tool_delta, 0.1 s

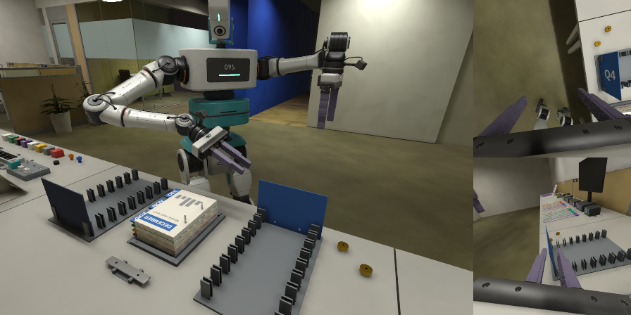R 27 322 715, 79 39 -48, -60 30 -74, 27. L 326 211 877, 0 100 0, -53 0 -85, 128. Base. Camera 512, 0 38 93, 100 -1 0

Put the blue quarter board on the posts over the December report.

R493500515501492482500 L500500500 B500500500
